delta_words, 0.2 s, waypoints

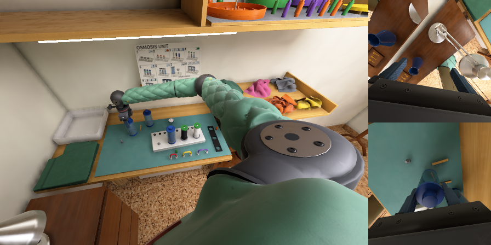R -373 693 651, 0 100 0, -12 0 99, 59. L -638 322 -115, 1 100 0, 73 0 68, 110. Base. Head -43 46. Camera 835, 1 73 69, 100 -1 0

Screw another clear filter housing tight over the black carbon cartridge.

R right 19 up 43 near 2 ccw 3 close 10 L right 0 B500500500 E501500
